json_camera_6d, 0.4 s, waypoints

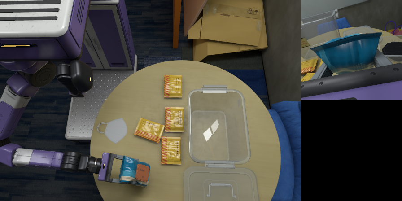R -70 301 1023, 97 19 16, -12 92 -37, 79. Camera 1209, -6 -38 -92
{"arm": {"position": [-0.070, 0.301, 1.023], "rotation": [0.221, -0.337, -0.915, -0.123, 0.921, -0.369], "gripper": 0.079}}

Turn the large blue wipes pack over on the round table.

{"arm": {"position": [-0.073, 0.311, 1.050], "rotation": [0.219, -0.338, -0.915, -0.124, 0.921, -0.369], "gripper": 0.095}}
